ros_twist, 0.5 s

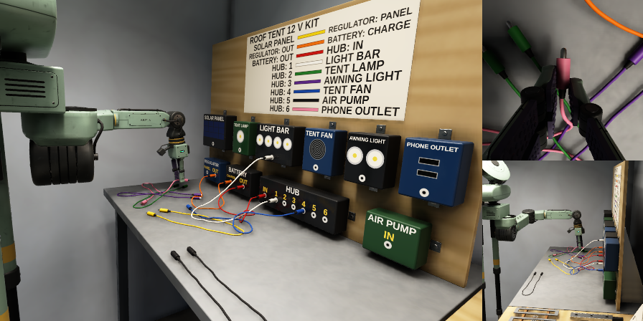R 677 415 61, 12 -1 -99, 4 -100 1, 11. Base. Camera 172 -711 350, 58 80 -16, 81 -58 5

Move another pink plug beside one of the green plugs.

twist: {linear: {x: -0.025, y: 0.087, z: -0.002}, angular: {x: 0.01, y: 0.01, z: 1.18}}
gripper: {position: 0.000}
cmd_vel: {linear: {x: 0.000, y: 0.000}, angular: {z: 0.000}}
